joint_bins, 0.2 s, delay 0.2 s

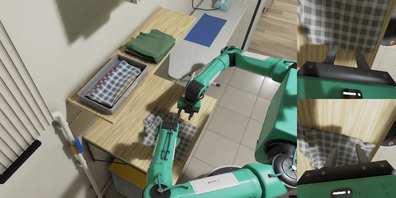R joints 66 27 -79 113 -115 90 -27, 497 -27 60, 10 12 -99, -94 -32 -13, 50. L joints 100 47 -119 120 83 -59 -18, 499 181 60, 8 -14 -99, -100 1 -8, 50. Torso joints 670. Base. Camera 285 716 1110, 32 -55 -77, -87 -50 -1

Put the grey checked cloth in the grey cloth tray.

124 127 132 122 132 129 146 117 125 125 128 123 132 127 124 116 128 128 128 128
